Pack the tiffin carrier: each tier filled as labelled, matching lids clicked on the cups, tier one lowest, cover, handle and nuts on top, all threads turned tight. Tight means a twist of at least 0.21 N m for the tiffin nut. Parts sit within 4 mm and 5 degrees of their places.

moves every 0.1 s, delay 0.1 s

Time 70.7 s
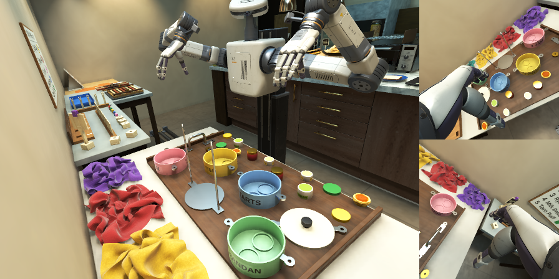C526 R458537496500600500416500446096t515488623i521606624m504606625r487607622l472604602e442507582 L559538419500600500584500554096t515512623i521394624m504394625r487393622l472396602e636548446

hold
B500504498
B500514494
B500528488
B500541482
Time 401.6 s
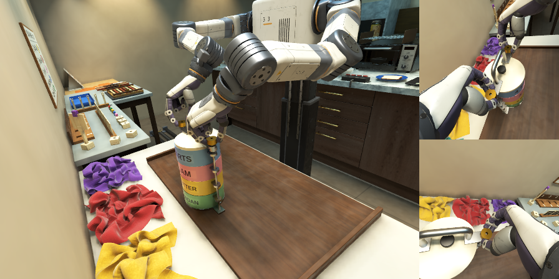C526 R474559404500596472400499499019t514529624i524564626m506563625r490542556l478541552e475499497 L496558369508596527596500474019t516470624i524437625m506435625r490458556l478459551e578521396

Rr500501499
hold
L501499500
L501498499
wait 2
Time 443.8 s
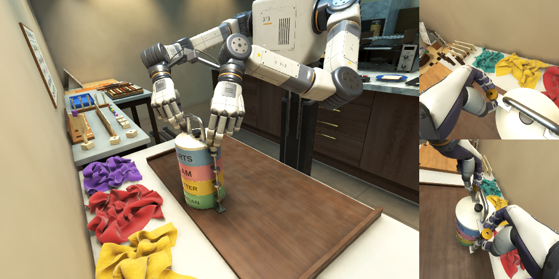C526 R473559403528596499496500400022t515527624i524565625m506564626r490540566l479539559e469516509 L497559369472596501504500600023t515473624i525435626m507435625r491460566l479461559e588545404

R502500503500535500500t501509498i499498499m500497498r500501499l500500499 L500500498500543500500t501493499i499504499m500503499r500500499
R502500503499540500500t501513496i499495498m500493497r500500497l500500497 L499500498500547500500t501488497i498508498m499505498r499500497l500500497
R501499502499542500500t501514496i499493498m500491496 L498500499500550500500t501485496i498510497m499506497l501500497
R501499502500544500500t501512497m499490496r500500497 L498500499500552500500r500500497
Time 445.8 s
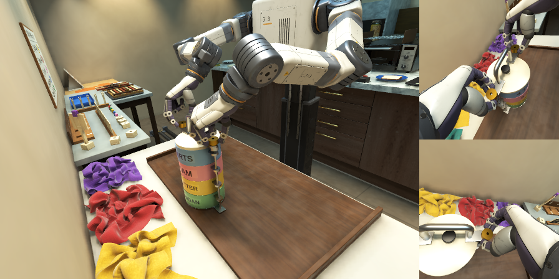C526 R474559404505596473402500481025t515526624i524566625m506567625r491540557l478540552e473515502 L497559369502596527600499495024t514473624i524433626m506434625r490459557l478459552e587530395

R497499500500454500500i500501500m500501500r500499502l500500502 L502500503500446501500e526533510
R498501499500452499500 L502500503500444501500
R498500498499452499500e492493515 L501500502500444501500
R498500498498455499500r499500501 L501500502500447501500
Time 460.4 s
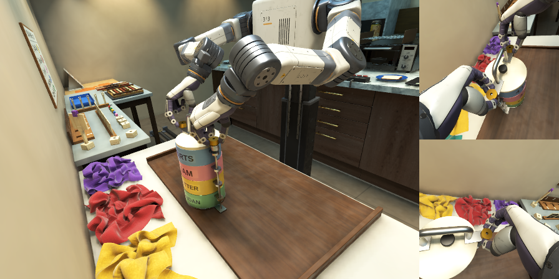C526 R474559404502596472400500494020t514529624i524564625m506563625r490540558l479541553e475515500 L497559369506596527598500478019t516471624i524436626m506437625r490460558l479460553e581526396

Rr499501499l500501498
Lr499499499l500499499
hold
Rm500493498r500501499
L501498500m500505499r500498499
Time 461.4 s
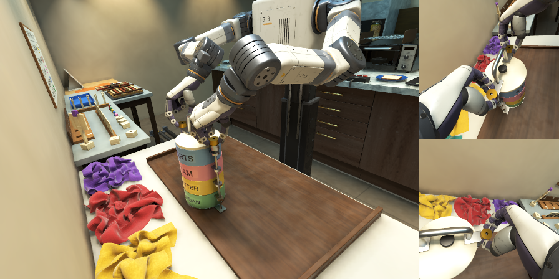C526 R473559404502596473400500494020t515528624i524564625m506563626r490542556l478542551e476515499 L497559369506596527598500478020t515470624i524435626m506437625r490457556l478458551e581526396

R500499498499482500500t500497500i500502500m500502500r500499500 L504499501500479500500t500503500i499497500m500498500
R500500499500469500500t500497500i500503500m500504500 L504499501500463500500t500504500i499496500m500496500
R499500501500459500500i500503500e480497532 L504500501500452500500
R499500501500456500500 L503500502500448500500
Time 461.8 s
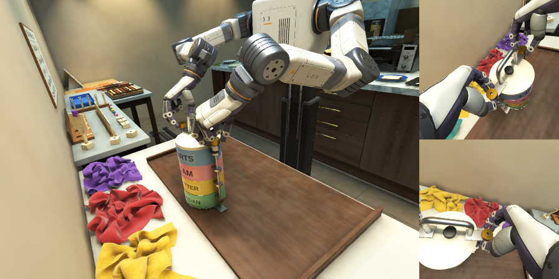C526 R474559403509596475406500466026t514525624i524566625m506566626r490542556l478542551e472515504 L498559369497596527599500512027t515474624i523432626m506433626r490457556l478458551e590533395

R497500500500454500500 L502500503500446500500
R497501499500453499500m500499499 L501500503500445500500
R497500499500455499500e494492510 L501500503501446501500
R498500498499458499500m500501500r500499502l500499502 L500500503501449501500i500500499r500500503l500502504
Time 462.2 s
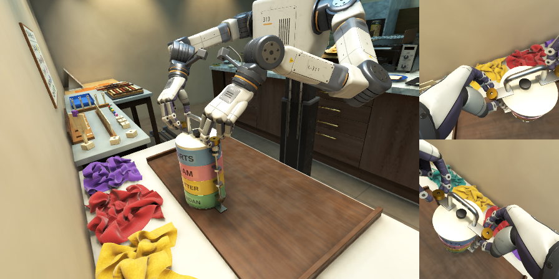C526 R474559404522596485443501418028t514525624i524568625m506567625r490542556l478542551e466514514 L499559370480596518567500575029t515475624i523431626m506432626r490457556l478458551e601542396

R498499498499461500500t500501500 L500499502500452500500r500502505l500501503
R499500498499463500500 L499500502500456499500i500501499r500504505l501502506
R499500499499471500500r500500501l500500501 L499500502500466499500r500502505
R501501499500483500500r500500502l500500502 L499501502500481499500r500501505l501501504
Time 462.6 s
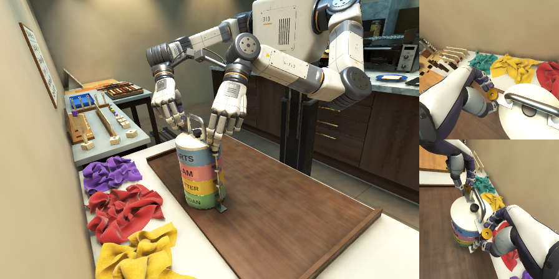C526 R473559403527596497490500400028t514525624i524568625m506568626r490541558l478541552e467514512 L498558370472596503511500599029t515475624i523431625m506432626r490460561l478460556e593546402

Rt501500500r500501504l501498503
Rr500501504l501497504 Ll500500502
Rr500500504l501498503 Lr500500502
Rl500500502 L500500500
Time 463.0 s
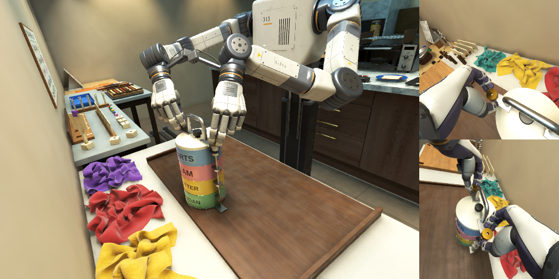C526 R473559403527596500500500400028t515526624i524568625m506568626r490541562l479538556e469515509 L498559370472596500500501600029t515475624i523432625m506432626r490460565l479461559e588546404

Rr500500502l500500502
Rr500500502 L500501500
Rl501500502 L500501500
L500501500
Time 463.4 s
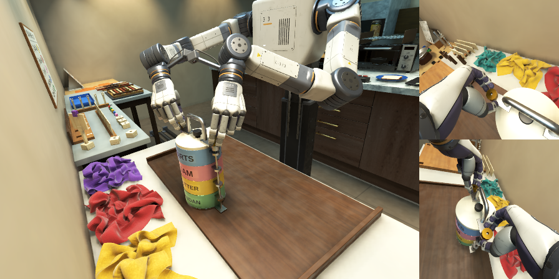C526 R473559403527596500500500400028t515526624i524568625m506568626r490541565l478538558e469515509 L498559370473596500501500600029t515475624i523432625m506432626r490460566l479461559e588546404

Rr500499501l500501501
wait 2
R499500500500501500500t500504501i500495500m500494500 L500500499501501500500t500495500i500509500m500506500
R499500500500505500500 L500500499501505500500
R500500501500517500500t500504500i500495500 L500500498500519500500t500495500i500505500
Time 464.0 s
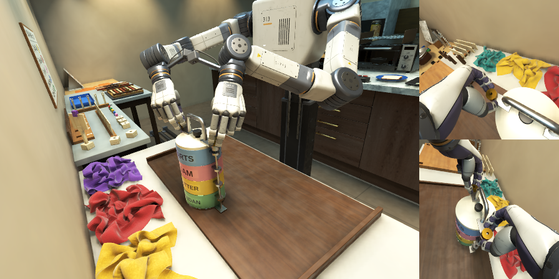C526 R473559403527596500499500400024t515527625i524566626m506566626r490540566l478539560e469515509 L498559370473596501502500600024t515473624i523435626m506434626r490460566l479461559e588546404

R501501502500530500500t500502499i500499500m500498499 L499501498500535500500t500499499m500501499
R502501503500538500500t500508498i499497499m500496498r500500499l500500499e492500517 L499500498500546501500t501493498i499504498m500503498r500500499l500500499e532493482
R502501503500542500500t501514496i499494498m500492496r500500497l501500497e499511509 L499500498500550501500t501487497i499508498m500505498r500500497l500500497
R501500502500545500500t502516496i498492498m500489496 L499500498500553501500t501483495i499509497m500507497l501500497
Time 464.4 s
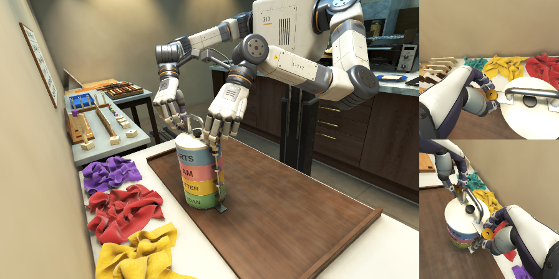C526 R473559403525596489461500408021t515529624i524564626m506566626r490540566l478539559e466513514 L498559369476596513546499589021t516472624i524436625m506436625r490460566l478461559e596545400

R501500502500547500500t502514496r500500497 L498499497500555501500r500500497
R501500502500547500500i498492498r500500497l501500497 L498499497500556501500t498485496m500507498r500500497l501499498
R502500502500548500500 L497499497500556501500l501499498
R502500502500545500500i499492497r500500497e517499468 L497499498500553501500r500500497l500500498
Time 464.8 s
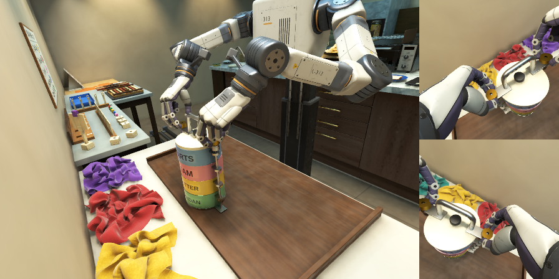C526 R473559404514596477415500447020t516530624i524564626m507565626r491540562l479539556e469517511 L498560369491596526594500535019t518471624i524437625m506437625r490460562l479460556e599538395

R502500501500541500500r500500497l500500498 L497499499500548500500t496485496r500500497l500500498
R501499501500529500500e514495476 L498499500500534500500
L499499500500517500500r500499497l500499498
R499499501500504500500i498494498m499491496r499501498l500501498
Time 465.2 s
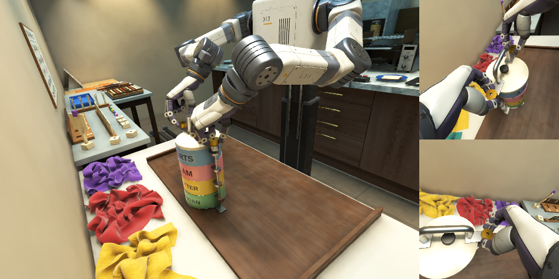C526 R474559404502596472400500492020t515529624i524563625m507565626r491540559l479539553e475517500 L497559369505596527598500481019t518471625i524437625m506437625r490460559l479460553e584526395

hold
Lt495485495r499499499l500499499
R500499501500499500500t501510497i499496499m500495498 L501499500t497490497i499506498m500505498r500499499
R500499500500498500500t500502500i500499500m500499500r500500501l500500501 L502499500500498500500t499498500i500501500m500501500r500500501l500501500
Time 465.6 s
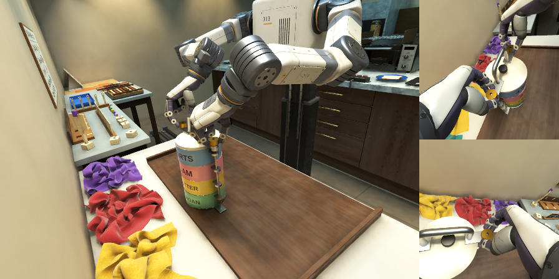C526 R474559404501596472400500494020t515529624i523563625m506564625r490540557l479540552e476517499 L497559369505596527598500479019t518471624i524437625m506437625r490459557l478459552e582525395

R500499500500492500500t500498500i500501500m500502500 L503499500500492499500t500502500i500498500m500499500r500501501l500501501
R500499500500479500500t500497500i500504500m500504500 L503499500500476499500t500504500i500497500m500497500
R499500500500467500500 L504500501500461499500i500497500m500497500
R499500500500459500500t500498500e481497531 L504500502500451500500
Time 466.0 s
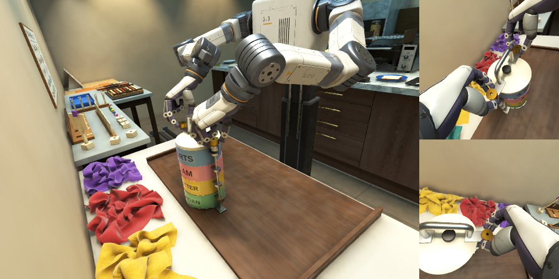C526 R474559404506596473403500477025t516526625i524565625m506567626r490540558l478540553e474517502 L497559369501596527600499499025t518473625i524433626m506433626r490460558l478460552e587529394

R498500500500455500500 L504500502500447500500
R498499499500453499500r500500501l500499501 L502500503500446501500m500500499e521522506
R497500499500454499500r500500504l500500502 L501500503500446501500i499501499
R497499498499455499500l500500502e495494507 L500500503500447501500
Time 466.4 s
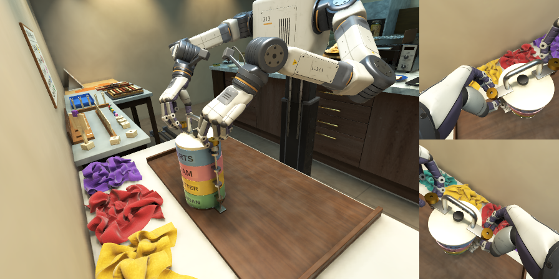C526 R474559404520596483432501426028t515525625i524567625m506568626r490540559l478540553e468516512 L498559369483596521577500564028t518475624i524431626m506432626r490460558l478460553e601538394

R498499498499457500500t500501500r500500504l500500502 L500500502501449500500
R499498498499461500500i500501500r500501503 L500500502501454500500
R500499497499465499500r500500502l500500502 L500500502500458499500
R500500498499474499500r500500502 L500500501500469499500
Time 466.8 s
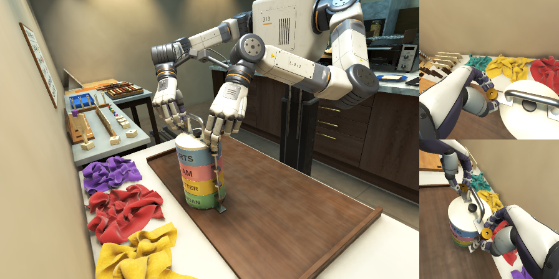C526 R473559404527596496482501402028t515525625i524568625m506568626r490541563l478540555e467515513 L498559370472596506522500598028t518475624i524432625m506432625r490460558l478460553e596544400

Rr500500502 L499500501500484499500
R500500500r500500502l501500502
Lt499500500r500500503l501500502
Lt498500500r500500504l500500502
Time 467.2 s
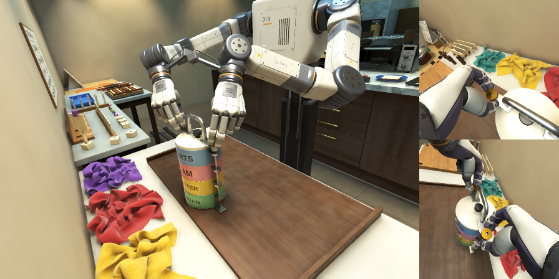C526 R473559403528596500499500400028t516526625i524568625m506568626r490540566l478540558e470516509 L498559370472596500501500600028t518475624i524432625m506432625r490460558l478460553e589545403

Rt499506500i500496500m500494500l500499502 Lt498495500i500505500m500504500r500500508l501501507
R500500500500501500500 L499501500500502500500t498495500i500509500
R500500501500505500500i500495500 L500501499500506500500t499495500i500503501m500504500
R501500501500515501500t500502499i500499500m500499499e493494512 L500500499500518500500t500499500i499500500m500501500
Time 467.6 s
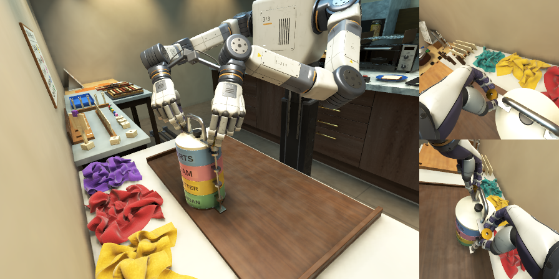C526 R473559403528596499498500400022t515528625i524566625m506565626r490540566l478539560e469516509 L498559370472596501503500600022t515472625i524435626m506434625r490460566l479461559e589544403

R501500502500525501500t501512496i499495498m500494497r500500498l501501499 L501500498500530500500t501489497i499503498m500504498r500500499l500500499
R501500502500533500500t503521493i498491497m500490496r500500497l501500497 L500500498500540500500t501480493i499509496m500509496r500500497l500500497
R502500502500537499500t504526491i498488496m500488495 L500500497500544500500t501474490i499513496m499511495
R502500501500539500500t505524491i498488496r500500497l501500497 L499499497500546500500t500476491r500500497l501500497
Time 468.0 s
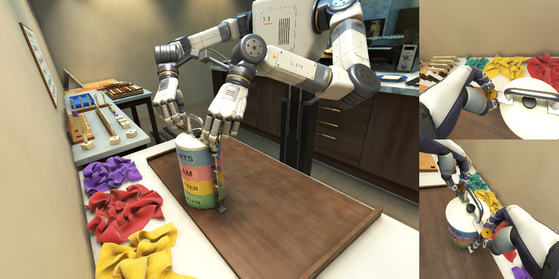C526 R473559404525596490464500407019t513531624i524565625m506564625r490540564l479539558e466513514 L498560369476596512543500590019t517470624i524434625m506436624r490460564l479461558e596544399

R502500501500540500500i498487496m499488495r500500497l501500497 L498499498501547501500i498514496m500509497r500500497l501499498
R502500500499540500500 L497499498501547501500l501499498
R502500500499540500500t506523492r500500497l500500498e509500480 L497499499500547501500r500500497l500500498
R502500500500541500500l500500498 L497499499500548501500t499481494i498513497m500507498r500500497l500500498
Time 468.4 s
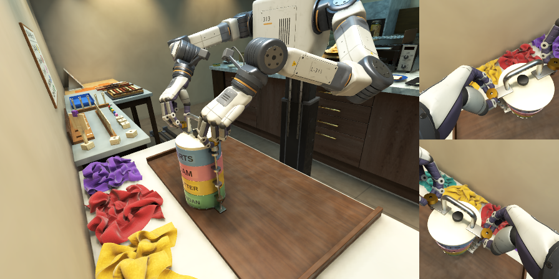C526 R474559404517596478422499438018t512531624i523565625m506563625r490540561l480539555e467513513 L498560369487596524587499549018t517469624i524434625m506438624r490460561l479460555e600539395

R501500500500540500500 L496499500500547501500t498485495i499511497m500504499l500500498
R501500499500537499500t507524491r500501497l500501498 L496499501500544501500t498482494i498513496m500505498r500499497l500499498
R501500499500531499500e518500471 L497500502500538500500t499479493i498514496m500506498l500499498
R500500500501520500500 L498499502500524500500t499477491i498515495m500507497
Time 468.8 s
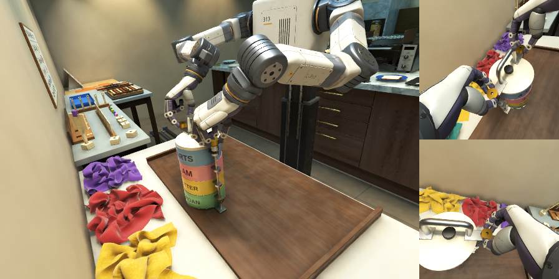C526 R474559404505596472401500483018t512531624i523564625m505563625r490541558l479540553e472514503 L497559368502596528600500491018t517470624i523434626m506438624r490459558l479459553e588530394

R500500500t509524491r499501499l500501499 L500499502r500499499l500499499
hold
Lt498476491r499499499
Rt509523492r500501499 Lt498478492i499514496m500506498
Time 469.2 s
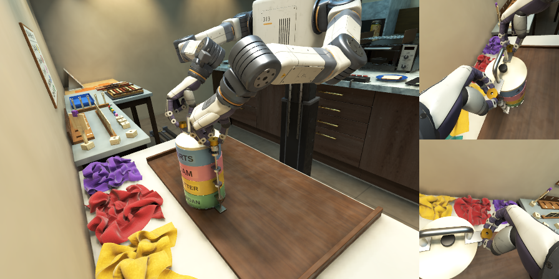C526 R474559404501596472400499495018t512531624i523564625m505563625r490541557l478541551e475513499 L497559368506596527597500477018t517469624i523434625m506439624r490458557l478458551e581524395

Rt504511497i499494498m500495498 Lt499489497i500507498m500503499
R500500499500499499500t499500500i500501500m500501500r500499500 L502499503500498500500t500501500i500499500m500499500r501500500
R499500498501490499500t500498500i500503500m500503500r500499500 L503500503499487500500t500502500i500498500m500497500
R499500499502477500500t500497500i500504500m500504500 L504500503498472500500t500503500i499496500m500496500
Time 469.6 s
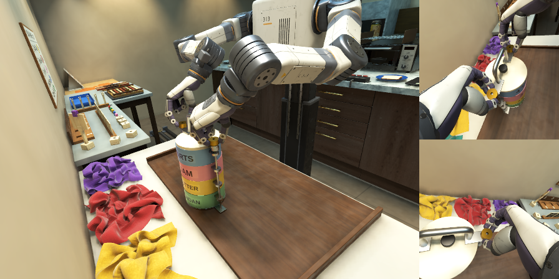C526 R474559404501596472400500494020t512529624i523565625m505564625r490541556l478541551e475513499 L497559369506596527598500479021t517471624i524433626m506438624r490458556l478458551e582524395

R498500499503466501500 L504501502497458499500
R498500500503461501500i500499500e483494527 L504501502497450499500i500499500
R498500500502458500500i500499500 L502501503497446499500
R498500500502457501500t501499500r500500501l500500501 L501500503498445499500i500501500
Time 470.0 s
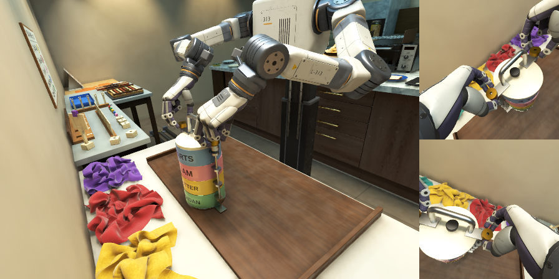C526 R474559403511597479413500451026t512527624i523567625m505567625r490541556l478541551e470512506 L498560369493597523594499535026t517473624i523430626m506433625r491458556l478458551e596535394

R499500499502461501500 L500500503498450499500m500502499
R499501499501466501500 L500500502498456499500
R499500499500477501500t501499500i500501500r500498503l501498503 L500501501499469499500
R499501499500488501500t502499500m501501500r500499506l501498503
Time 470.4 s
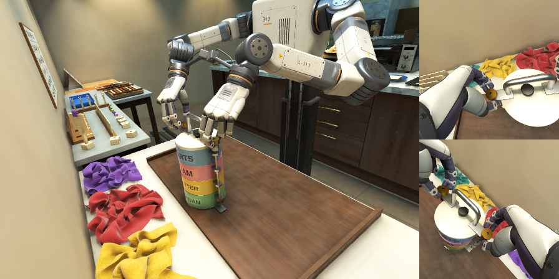C526 R473559404518598489447500415026t513526624i523567625m505567625r490541558l478541552e467511512 L498559370482598511555500584026t517473624i523431626m506434624r491458556l478458551e599540396

Rl501499506
Rl500500504
Rr500500502 L501500500500500500500
Rr500500502l500500502
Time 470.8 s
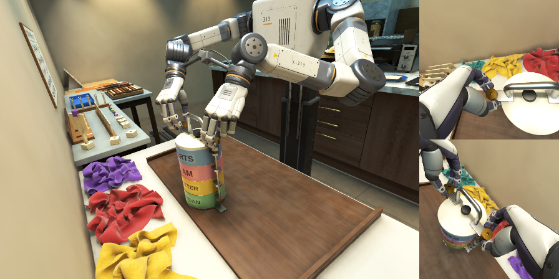C526 R473559403518598490452500412028t515525624i523568625m506568625r490540563l479539558e466511513 L498560370482598510548500588026t517473624i523431626m506434624r491458556l478458551e597541397

Rr500500502
hold
L500500500m501501501
R501499500r500500501
L500500501
R501500501
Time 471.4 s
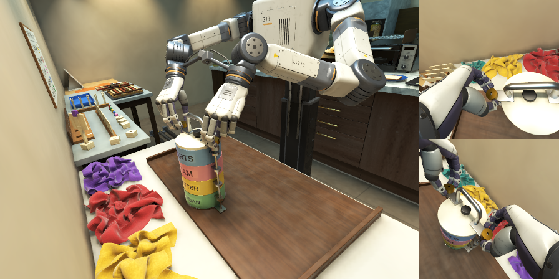C526 R473560403518598490452500412028t515525624i523568625m506568625r490540566l478539559e466511513 L498560370482598510548500588026t517473624i523431626m506434625r491458556l478458551e597541397

Lm500501499
Lm499501499
R500500500
Rt500506500i500496500m500495500 Lt498496500i501506500m500500501r499502510l501503508
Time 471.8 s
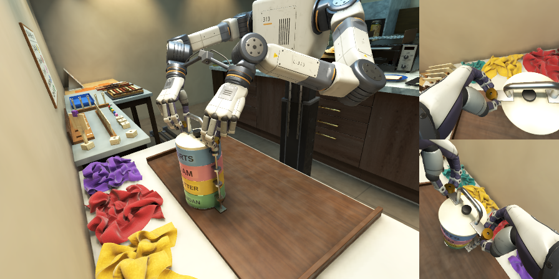C526 R474560404518598490452500412028t515525624i523568625m506568625r490540566l478539559e466511513 L498560370482598510548500588026t517473624i523431626m506434625r491458556l478458551e597541397

R500499500500501500500t500509500e500497498 Lm500499501
Rt500504500m500495500e500497498 L500500500500501500500t498496500i501506500r499501508
R501500500500502500500t501500500i500500499m500499500 L501500500500503500500t500494498i499504498m500504498
R501500500500505500500t502514496i499493498m500493497r500501498l500500499 L501500500500505500500t502480493i498511496m500510496r500499498l500499499
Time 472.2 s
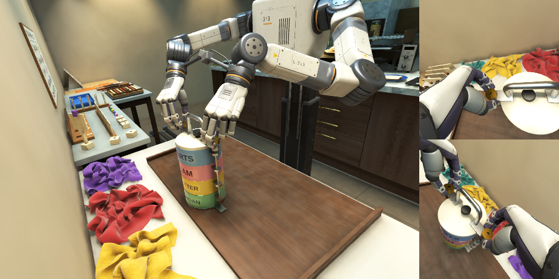C526 R473559403518598490451500413022t515528625i524566625m506566626r490540566l478539559e466511513 L498560370482598510549500587022t515471625i524435626m506433626r490460566l479461559e597541397

R501500501500513500500t503528489i498487496m499487494r500500497l501500497 L500500499500513500500t503468486i497517493m500516493r500500497l500500497
R501500501500521500500t504535485i498483495m499483492 L500499498500521500500t503467485i497519493m499517493
R501500501500526500500t505533485r500500497e504498490 L500499498500526500500r500500497l501500497
R501500500500528500500t506533486i497482494m499483493r500500497l501501498 L500499499500527500500r500500497
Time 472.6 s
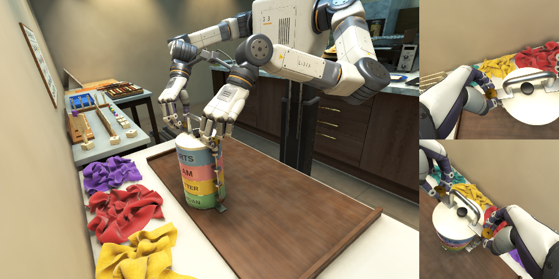C526 R474560404516598486435500424018t512531623i524564625m506564625r490540563l479539557e467511512 L498560370485598514565500576018t519469624i523435625m505436624r490460563l479461557e599540396

R501499500500527500500t509532486l501500498 L499499499500527500500t498467485i498519493m501513494l501499498
R501500501500527500500r500500497l500500498 L499499499500527501500m501512495r500500497l500500498
R500500501500527500500t511533485m500483492l500500498 L498499500500528501500
R501500501500528500500e512498479 L498499502500528500500t498468485i497521493m500509496r500499497l500500498
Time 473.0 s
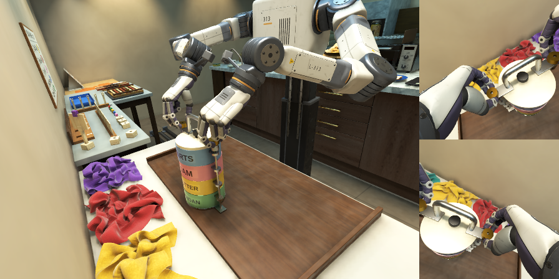C526 R474559403510598482412500452017t511531623i524564625m505564625r490540560l479539555e469511507 L498560369490598518588500548017t519468624i524434625m506439624r490460560l479460554e600537394

R501500501500527500500r500501497l500501498 L498499502500528500500
R500500501500525500500 L498498502501526500500
R500500501500516500500 L498499503501517500500i498522492r500499498l500499499
Rt511533485r499501499l500501499
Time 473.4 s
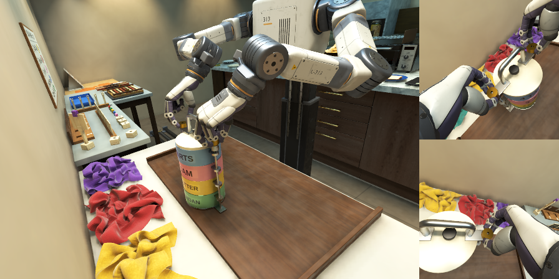C526 R474559403503598479401500484017t511531623i524564625m505564625r490541557l479540552e474511499 L498560368497598521599500516017t519468624i523433626m506439624r490459558l479460552e596533393

hold
Lt498468485r499498499l500499499
Rt511532486m501484493r500501499l500501499 L499499503500501500500t497470486m500508496r500499500
Rt505516495i499492497m501492497 Lt498485495i499510497m500504498
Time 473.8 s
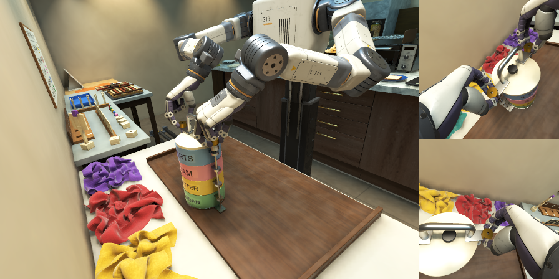C526 R474559404502598479401499487017t512531624i524564625m505564625r490541557l478541552e475511498 L498560368497598521599500513017t518468624i523433626m506439624r490458556l478459551e595533393

R500500500500499499500t499500500i500501500m499500500r500499500l500499500 L500499504500499500500t501500500i500499500m500499500r500501500l500501501
R500500500500497499500t499498500i500502500m499502500r500499501l500499501 L500499505500497500500t500502500i500497500m500498500r500501500
R500500500500495500500t500496500i500504500m499504500 L500499505500496499500t500504500i500496500m500496500
R500500501500485500500 L501500503500486499500
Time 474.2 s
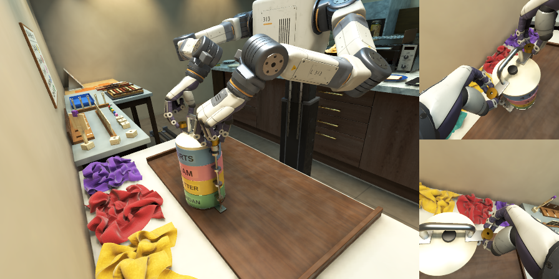C526 R474559404503598479401500484022t511529624i524566625m505566625r490541557l478541552e475511498 L498560369496598521599501516022t518471624i523431626m506437624r490459556l478460552e596533393

R499500501500471500500 L501500503500471499500i500499500
R497500501500459500500t500498500i499500500e480496532 L502501503500458500500i500502500
R498500500500453500500t502498500m501500500r500500503l501499503 L501500503500452500500
R498499500499454500500t503499500 L501500502500453500500
